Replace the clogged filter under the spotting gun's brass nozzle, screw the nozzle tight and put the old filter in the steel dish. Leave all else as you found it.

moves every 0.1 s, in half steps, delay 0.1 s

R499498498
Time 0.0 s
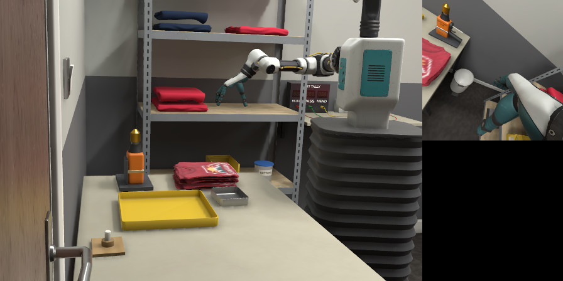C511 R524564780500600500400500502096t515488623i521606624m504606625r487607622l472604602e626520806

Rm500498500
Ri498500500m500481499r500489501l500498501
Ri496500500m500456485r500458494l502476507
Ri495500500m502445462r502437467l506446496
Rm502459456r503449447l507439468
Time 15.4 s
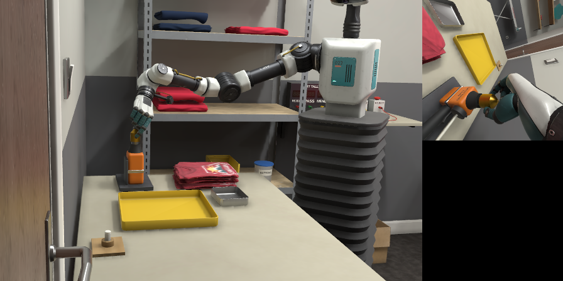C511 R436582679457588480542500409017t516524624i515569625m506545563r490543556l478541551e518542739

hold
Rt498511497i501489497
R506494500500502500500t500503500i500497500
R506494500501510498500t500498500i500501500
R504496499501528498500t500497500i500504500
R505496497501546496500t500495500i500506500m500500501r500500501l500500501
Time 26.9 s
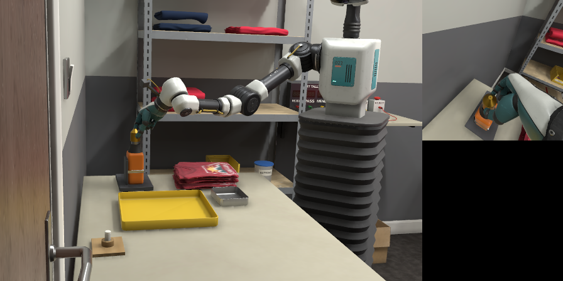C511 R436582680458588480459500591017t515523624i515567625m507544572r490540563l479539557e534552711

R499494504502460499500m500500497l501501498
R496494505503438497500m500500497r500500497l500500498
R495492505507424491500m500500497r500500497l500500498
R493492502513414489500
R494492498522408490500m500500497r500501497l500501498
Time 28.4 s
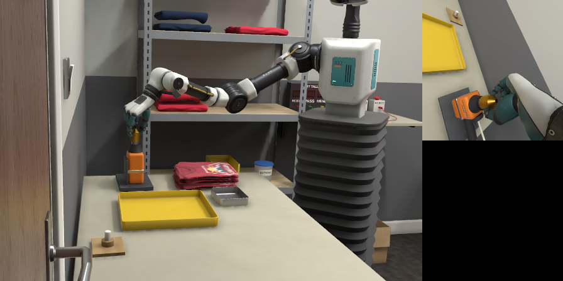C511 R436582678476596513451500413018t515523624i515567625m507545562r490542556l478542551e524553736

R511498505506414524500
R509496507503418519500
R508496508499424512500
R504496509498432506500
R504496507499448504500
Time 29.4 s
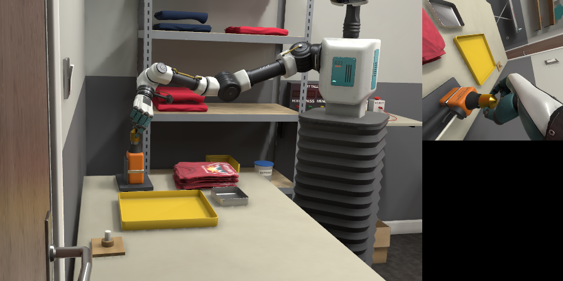C511 R436582679458589481542500409018t517523624i516567626m507545562r490542556l478542551e518542738

R506496502500508500500t501500500i500499500
R504496501500524500500t500498500i500502500
R504496499501544498500t500496500i500504500
R505494497502560494500t500494500i500508500m500499503r500499502l500499501
R502494494501572490500t499496500i500508499m500499507l500500503
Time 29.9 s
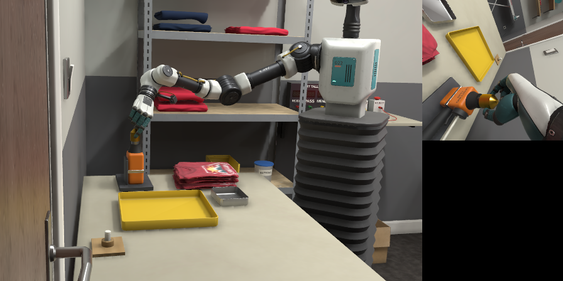C511 R436582679456589492519500402023t516520624i515571626m507545563r490542556l478542551e521549743

R500494494497580482500t499499500i500505499m500498507r500499506l500499503
R497494495493588475500i500501500m500500506r500499504l501498506
R494494498488596470500m499500505
R496494501482594470500i500499500r500500502l500500503
R496494505473592471500m500500503r500500502l500500502
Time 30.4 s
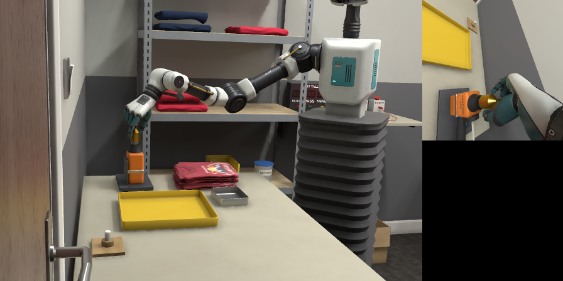C511 R436582679478597513449500414027t516517624i515577625m507543571r490540562l479539557e524552734

R498494508466594474500
R500496508462592481500r500500502
R504496509460588489500r500500502
R506498510460588495500
R507498510465588500500
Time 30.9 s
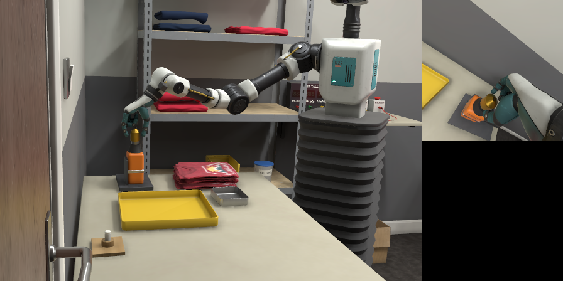C511 R435581679500599483400499492027t516518624i515576625m506543574r490540565l478539559e526555733

R509498505467588505500r500500501
R510498501472592511500
R511498499477592514500
R511498499486584513500
R509498498494574507500
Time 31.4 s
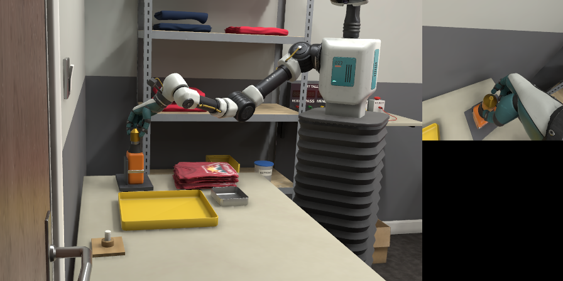C511 R436582680473591468424500564027t516518624i515576625m506543574r490540566l478539559e532560725

R507496496497562503500
R507496498499536502500
hold
hold
Rt500502500i500499500
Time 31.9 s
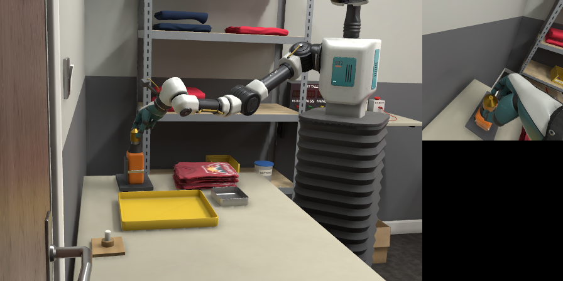C511 R436582680457588481458500591027t516518624i515576625m506543574r490540566l478539559e534551711

Rt500507500i500492500
Rt500505500i500495500m500500499r500500499
Rt499504500i499496500m500501500r499500500
Rt499498500i499496500
Ri500496500
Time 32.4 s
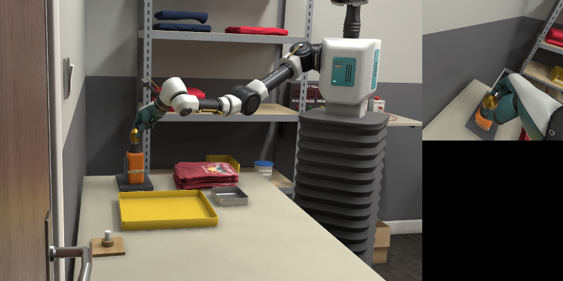C511 R436582679458588480458500591020t515522624i515571625m507544574r490540566l478539559e534551711

Ri500496500
Rt500508499i501495499m500500499r500500499
Rt501515497i502490497m500500497r500500497l501500498
Rt501519496i502485496
Ri502485496m500500497r500500497l501501497
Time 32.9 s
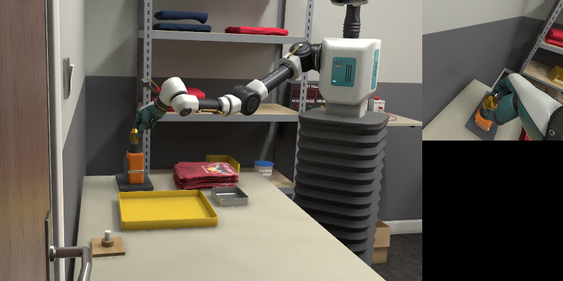C511 R436582680458589480458500591018t515522624i515568625m507544572r490540564l479539558e534551711

R501494502500480500500t501517496i502484495m500500497r500500497
R498494506501452496500m500500497l501500498
R498494506504434495500m500500497r500500497l500500498
R496494505508422492500
R495492503516410488500i502484496m500500497r500501497l500500498
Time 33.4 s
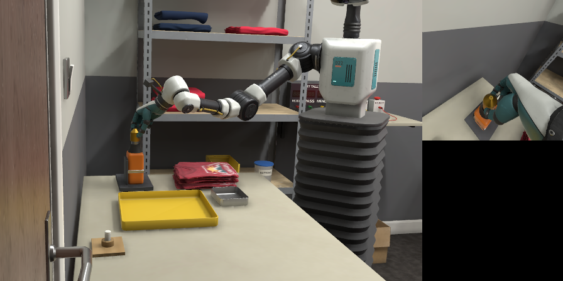C511 R436582680471590469427500569018t515523624i515568625m507544568r490540560l479540555e532560726

R496492499524408488500
R497492495529408492500m500500497r500501498l500501498
R498492493535410495500
R500492492539412501500m500501498r500501498l500501498
R504492493539412509500
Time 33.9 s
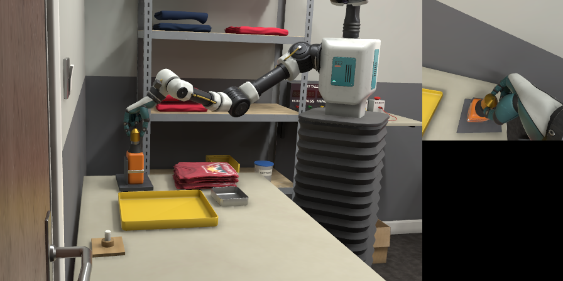C511 R435582679500598481400500498018t516523624i515568625m507544564r490541558l478541552e526555732

R506494493537414515500
R510494494535412522500m500500499r500502499
R511496497532410528500
R513496499525412530500
R512496501518410530500
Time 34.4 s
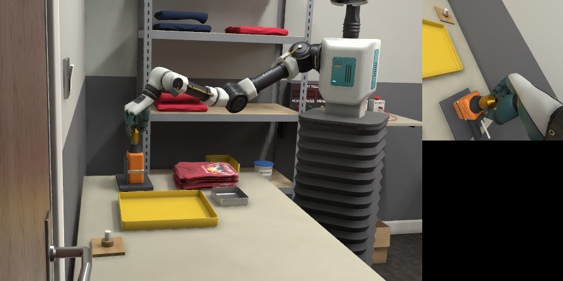C511 R436582679485598513434500425018t515523624i515568625m507545563r490543556l478541551e524552732

R511496505511412528500
R509496507504414524500
R508496508499418516500
R504496507499428510500
R502496507498434506500
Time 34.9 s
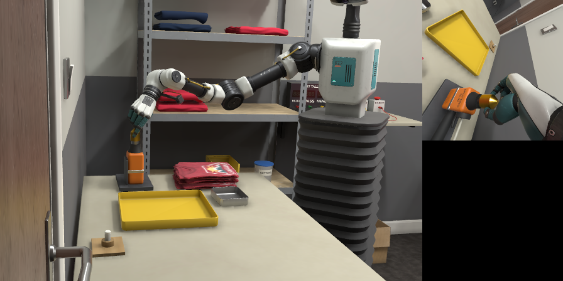C511 R436582679456590493517500401018t516524624i515568625m507545562r490543556l478541551e520547742

R505494505499456504500
Rt498516496i503483495
hold
R506494502500500500500
Rt499513497i502486496
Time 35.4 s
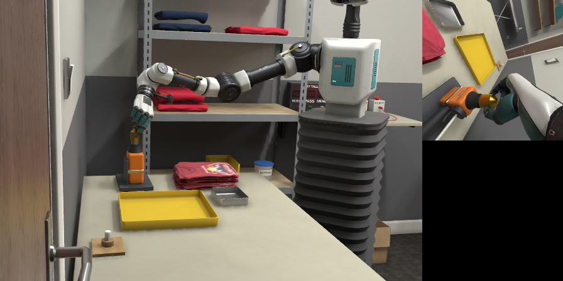C511 R436582679457588481541501409018t516523624i515568625m507545562r490543556l478541551e518542739

Rt500505499i501495499
R504496501500506500500t500499500i500501500
R504496501501522498500t500497500i500503500
R504496499501542498500t500496500i500505500
R505496497502560494500t500495500i500507500m500499505r500499502l501498502
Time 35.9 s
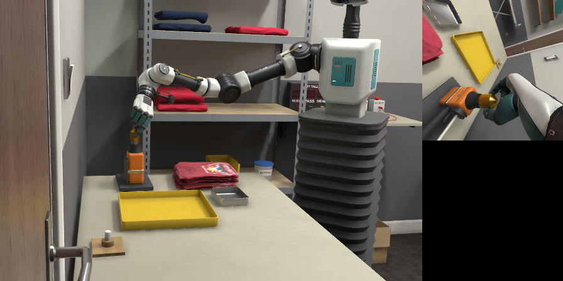C511 R436581679457589484534500406021t516521624i515570625m507545562r490543556l478541551e519544741

R504494495499572487500t500497500i500505500m500498507r500498506l501498505
R500494494497582482500m500499508r500498504l500499504
R497494495494590476500m499500506r500497504l500500503
R495494496487594471500t499500500m499500505r500499505l500500502
R496494501480596469500
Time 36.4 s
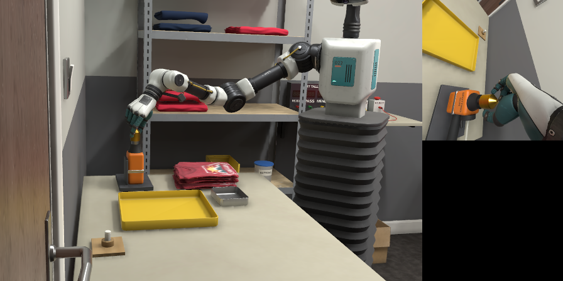C511 R436581679473596512458499409027t516517624i515576625m506543572r490540561l478540556e524552735

R496496507473594470500i500499500l500500502
R497496510468592474500r500500502
R500496508462592481500l500500502
R504496509460590487500
R506496510460588495500l501500501
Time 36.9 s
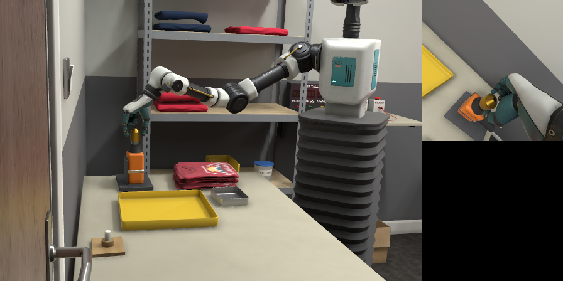C511 R435581679502600491403499476027t515517624i515576625m506543574r490540566l478539558e526554732

R508498508464586502500l501500501
R509500507465588507500
R510500503470592510500
R512498501478594512500
R511498497487586511500
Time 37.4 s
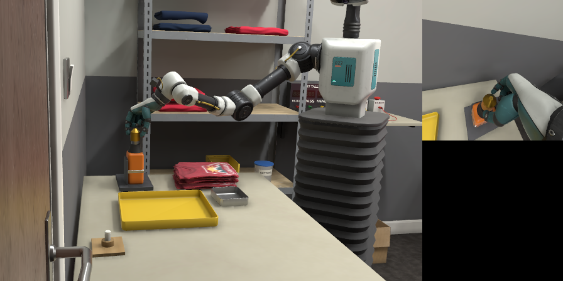C511 R436582680477591467418500558027t515517624i515576625m506543574r490540566l479539559e532560726

R508498494494576507500
R507496496499562504500
R507494498499534502500
hold
hold
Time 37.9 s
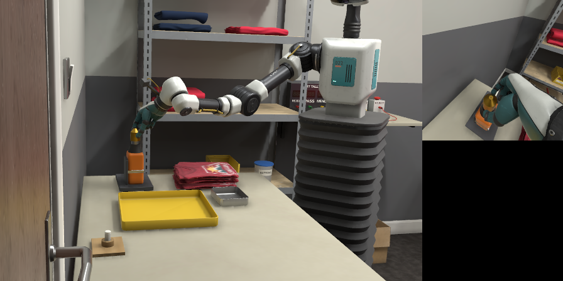C511 R436582679457588480459500591027t515517624i515576625m506543574r490540566l479539560e534551711

R503496503t500503500i500497500
Rt500501500i500498500
Rt500506499i500494499m500501499r500501499l500500499
Rt500504500i500495500m500501500r500501500l500499500
hold
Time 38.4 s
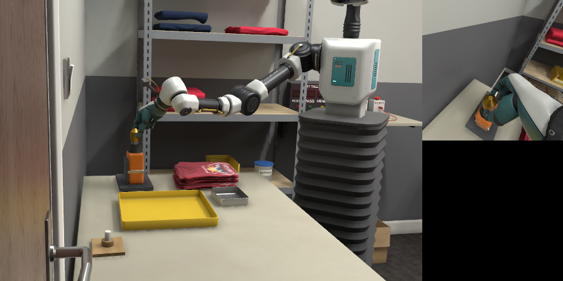C511 R436582680458588480458501591022t515521624i515572625m506543573r490540566l479539559e534551711

Rt500498501i500497501m500500501l500500501
Rt500499500i499500500
Rt501506499i501494499m500500499r500500499l500501499
Rt501515497i501486496m500500497r500500497l501500497
Rt501519496i502482495l501500497
R504496501500498500500m500500497r500500497
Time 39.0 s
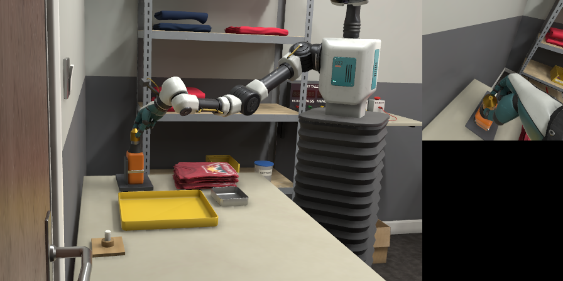C511 R436582680458588480458501591018t515523624i515568625m506544572r490541564l479539558e534551711

R501496504502476499500m500500497r500500497l500500497
R498496506503446497500m500500497
R498496508504430495500m500500497r500500497
R496494505511418491500m500500497r499500497l500501498
R495494503518410488500
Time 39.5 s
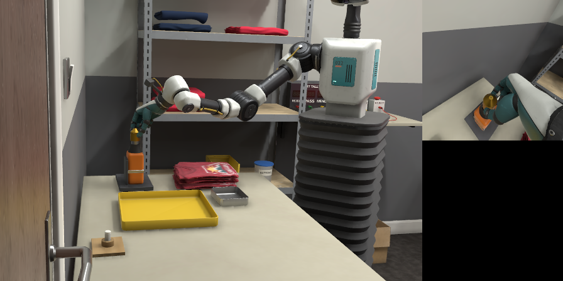C511 R436582680472591468425500566018t516523624i515568625m506544567r491541560l479539554e532560727

R494494498526406489500m500500497r500501497l500501498
R497494497532408490500
R500494494537410496500
R502494492539412503500t499517496m500501498r500501499l500501499
R504494493538412511500
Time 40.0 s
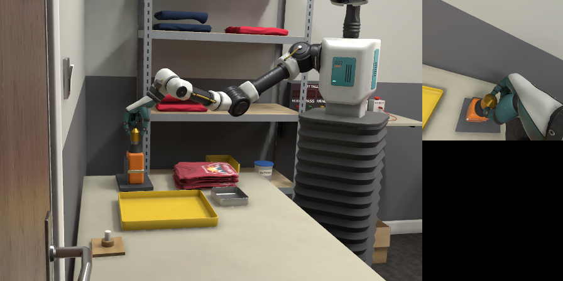C511 R435581679502599486401500487017t516523624i515568625m506544564r490541557l478541552e525553731

R506494493539412517500
R509496496535412522500r499501499
R511496499530414527500
R512496501523412529500
R512496503517410530500
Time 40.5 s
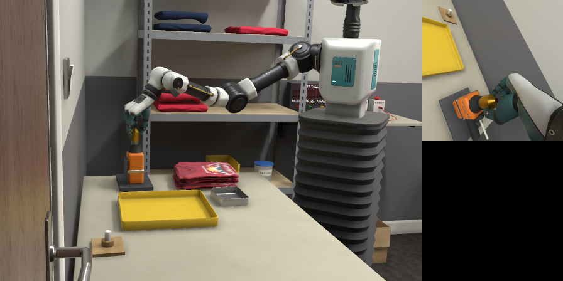C511 R436581679480597514444500417018t515523624i515568625m506545562r490543556l478541551e524552735

R511496505509412527500
R510496509504414524500
R506496508500420515500
R504496509498428508500
R504496507498438506500
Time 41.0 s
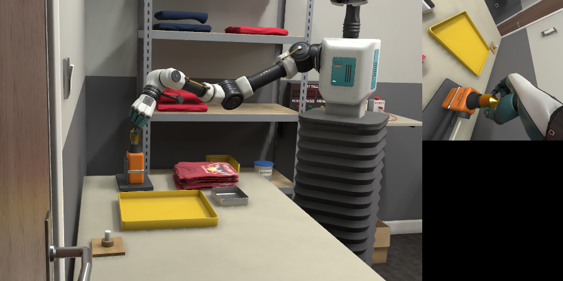C511 R436581679456590495513501401018t515524624i515568625m506545562r490543556l478541551e521549743

R505496505499462504500
R505494504498486499500
hold
hold
hold
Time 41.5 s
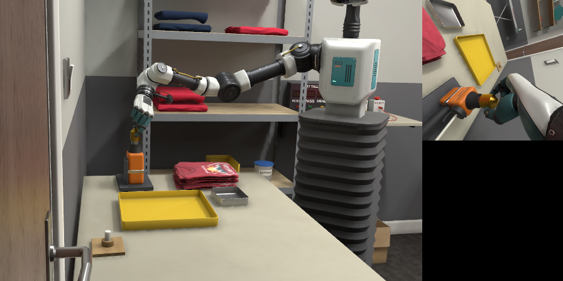C511 R436581679458588480542500409017t515524624i515568625m506545562r490543556l478541551e518542739

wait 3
R506494502500502500500t499511497i502488497
R506494502502508501500t500503499i501496499
R506494502502524501500t500499500i500501500
R504494499501542498500t501497500i500503500
R503494497500560494500t501495500i500505500m500500501r500500501
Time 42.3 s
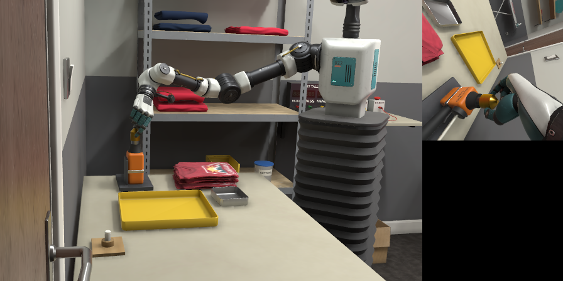C511 R436581679456589485534501406019t515523624i515569625m506545562r490543556l478541551e519545741

R502496494499574487500t500495500i500506500m500499505r500498503l500499504
R500496494497582482500t500497500i500505500m500498507r500498506l500499503
R497494495494592476500i500502500m500498508r500500504l501498506
R496494499488594470500m500500506r500500502l501499504
R496494501480594469500m500501504r500500502l500500503
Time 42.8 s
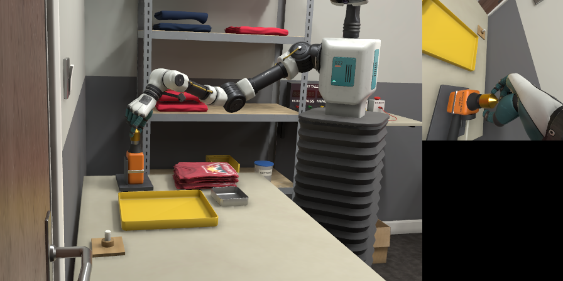C511 R436581679470595511464500407027t515518624i515577625m506543569r490541561l478540555e523552738

R496494505473592471500m500501503r500500502l500500502
R498496508466592474500r500500502
R501496511462590481500r500500502
R504496509460590489500r500500502l501500501
R506498510460588495500
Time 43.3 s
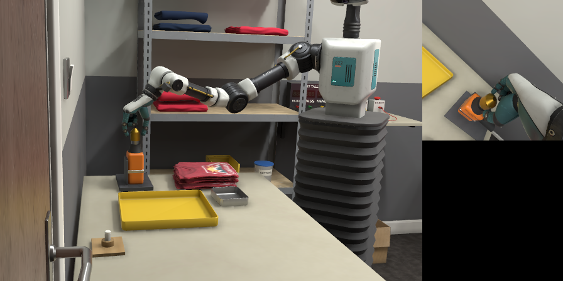C511 R435581680501600495405500468027t515517624i515576625m506543574r490541564l478539559e525552732

R509498507462586502500r500499501
R509498505467586507500r500499501
R510498503472592511500
R510500501478594510500
R511498497487586509500
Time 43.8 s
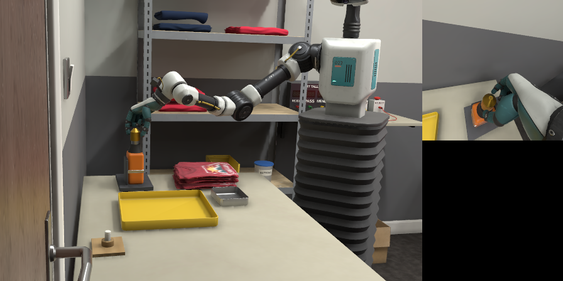C511 R436581680481592467413500550027t515517624i515576625m506543574r490540566l479539560e531560730

R510498494493580509500
R507496496498558506500
R507494498499528502500
R503496503
hold
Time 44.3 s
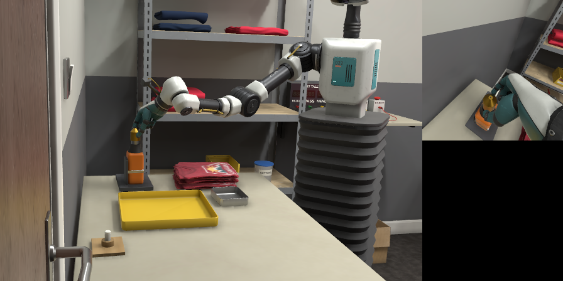C511 R436581680458588479457500590027t515517624i515576625m506543574r490540566l479539560e534553712

hold
hold
hold
R502496499
R502496499
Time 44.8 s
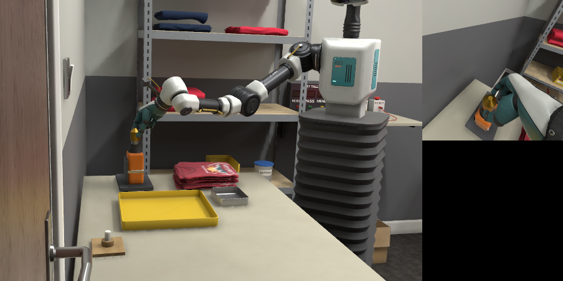C511 R436581680458588479456500590027t515517624i515576625m506543574r490540566l479539560e534552712

hold
hold
Rt500506500i500494500
Rt500502500i500498500
Rt500507499i501493499m500500499r500500499l500500499
Rt500504500i500495500m500501500r500500501l500499500
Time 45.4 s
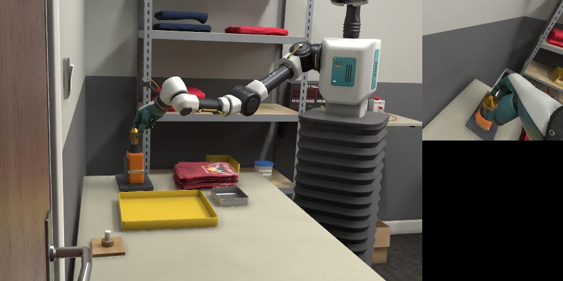C511 R436581680458588479456500590022t515521624i515573625m506543574r490540566l479539560e534552711

Ri500496500m500500501
Rt500499500i500501500m500500501r500500501
Rt500506499i501494499m500500499r500500499l501501499
Rt501512497i502488497m500500497r500500497l501500497
R503496503500496500500t501516496i502485496l501500497
R501496504502470499500m500500497r500500497l501500497
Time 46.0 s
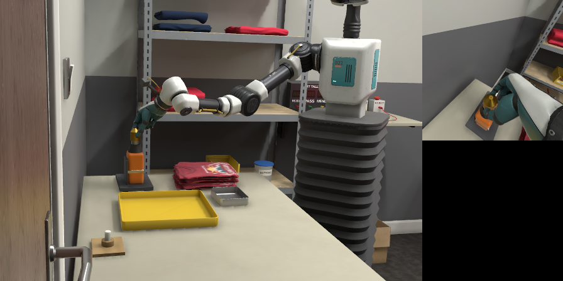C511 R436582679458588479456500590018t516523624i516569625m506544572r490540564l479539558e534552712

R498494506503442497500t500516496i501485496m500500497r500500497l501500497
R498494508506426493500t501516496m500500497r500500497
R495494505513414489500m500500497r500500497l500500498
R496492501520408487500m500500497r500500497l500500498
R497492497526408489500
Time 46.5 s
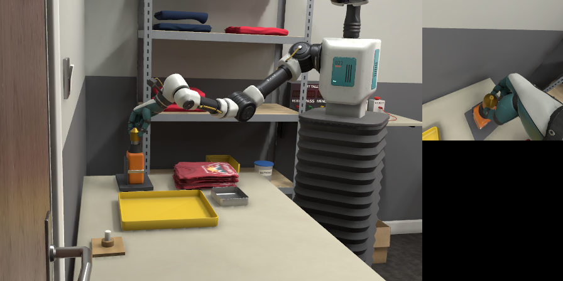C511 R436582680482593468412500547017t516523624i515568625m506544568r490540560l479539554e529559731

R497492495533410493500m500500497r500501498l500501498
R500492494538412498500
R502494492538412505500
R504494493538412513500t499516496m500501498r500501499l500501499
R508494494536414519500
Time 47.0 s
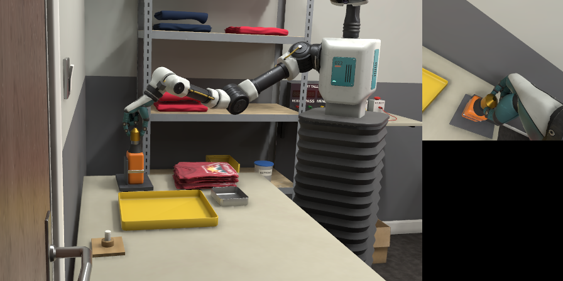C511 R435581679502600493404500473017t516524624i515568625m506544565r490540558l479540552e525552731

R509494496535412524500
R511496499527412529500r499501499l500501499
R512496501520412531500
R512496503514410531500
R509496505507410527500r500501499
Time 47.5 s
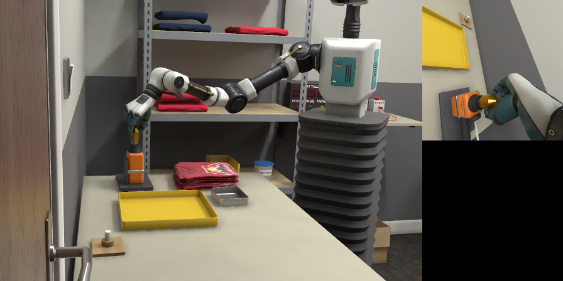C511 R436581679474596513455500411018t515524624i515569625m506545563r490542556l478541551e524553736

R509496507502414521500
R506496508500422515500
R504496507498426508500
R503496505497448503500
R504494501498478501500
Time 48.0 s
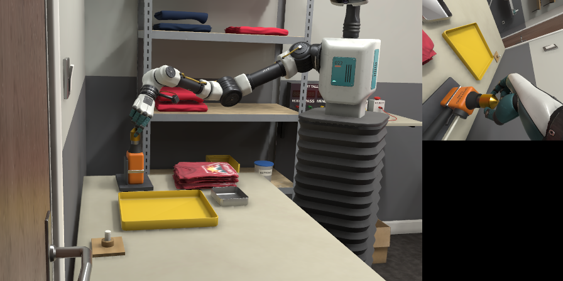C511 R436581679456589484535500406018t516524624i515569625m506545563r490543556l478542550e518543740

R506494502500494500500
hold
Rt499515497
Rt499507499i501493499
R504496499500504500500t500499500i500501500
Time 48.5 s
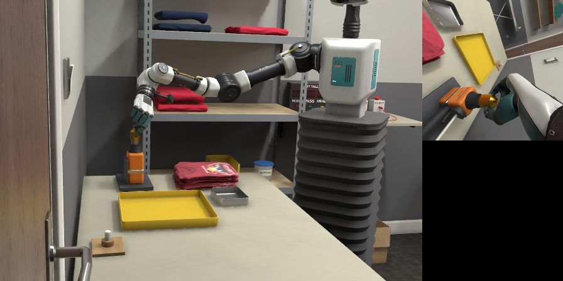C511 R436581679457588481540500408018t516523624i515569625m506545563r490543556l478542550e518543740

R504496499501518498500t500498500i500502500
R504496499501536498500t500496500i500504500
R503496497502554494500
R504496495501568490500i500503500m500500501r500500501l500500501
R502494494500578485500i500502500m500499505r500500503l501497503
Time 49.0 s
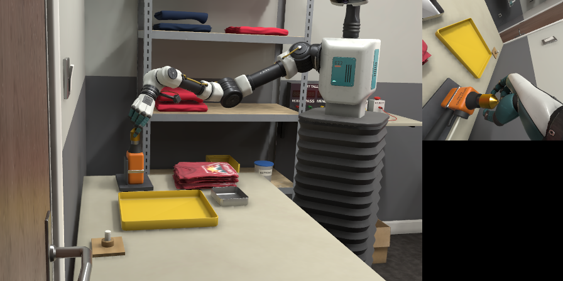C511 R436581679458591499502500400025t516519624i515573625m506545563r490543556l478542551e521550743

R499494498496586478500i500502500m500498507r500497505l500499504
R495494496489592472500t499499500m500499507r500498506l501498504
R494494500483592470500i500502500m500500506r500499503l501499505
R495494503475594470500r500500502l501499504
R498494508470590475500m500500503r500500502l500500503
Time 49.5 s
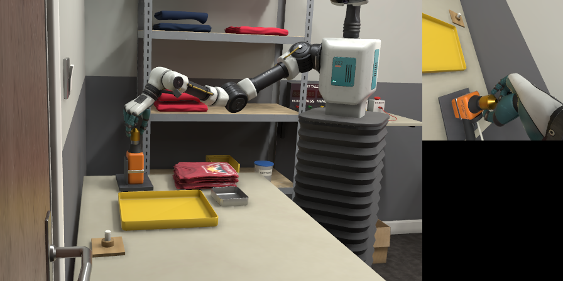C511 R436581678487598512432499426026t515518624i515575625m506543572r490540562l479539557e524552732

R499496510464590479500
R503498511461588485500m500500501r500500502l500500502
R506496510459588490500r500500502
R506496510463586498500r500500502
R509498507465588505500
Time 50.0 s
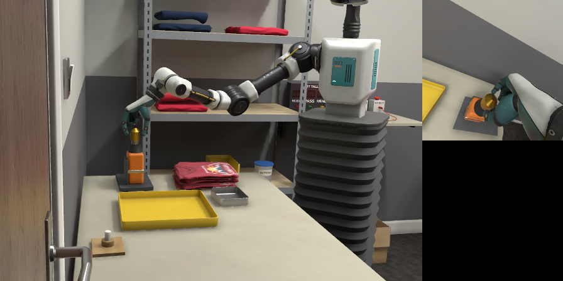C511 R436581680499598479400500502026t515518624i515576625m506543574r490540565l478539560e526555733

R512500503470592510500
R512500501473594513500
R511498499482588512500
R509498496491584510500
R508496494496566507500
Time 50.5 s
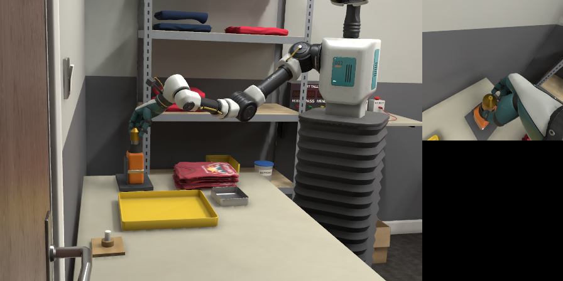C511 R436581680463589473442500581026t515518624i515576625m506543574r490540566l479539560e534557718

R507496496499534502500
R504496501
R503496505500500500500
hold
hold
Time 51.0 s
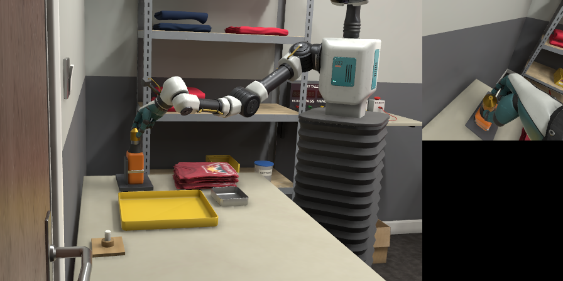C511 R436581680458588478454500589026t515518624i515576625m506543574r490540566l479539560e534553713

Rt500505500i500490500
hold
Ri500496500
Rt500499500
Rt500506499i501494499m500500499r500500499l500500499
Rt501512497i502487497m500500497r500500497l501500497
Rt501517496i502483496
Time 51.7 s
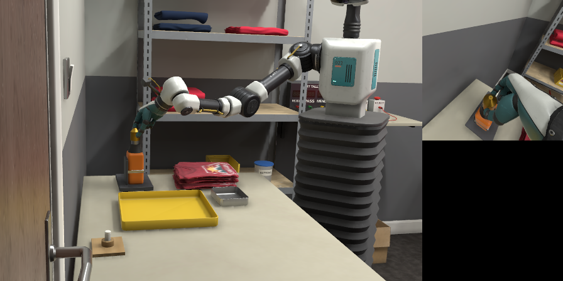C511 R436581680458588478454500589019t515522624i515569625m507543573r490540565l479539559e534553713

Rm500500497r500500497l501501497
R501494502501484498500t501517497i502484496m500500497r500500497l501501497
R499494504503452497500m500500497
R496494505506426493500m500500497r500500497l500500498
R495494503512414489500t502516496m500500497l500500498
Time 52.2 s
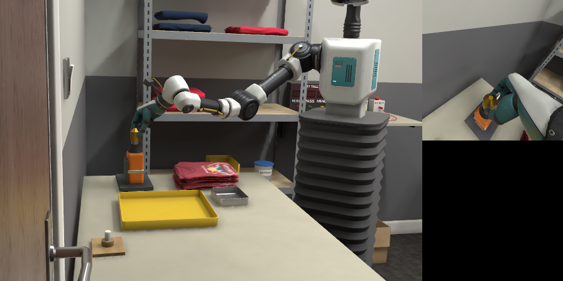C511 R436581680470590469429500570017t515523624i515568625m507543568r490540560l479540555e533559723

R494494500518410488500m500500497r500501497l500500498
R495494496526410489500
R498492493531412492500m500500497r500501498l500501498
R498494491536412498500
R503494490539414503500
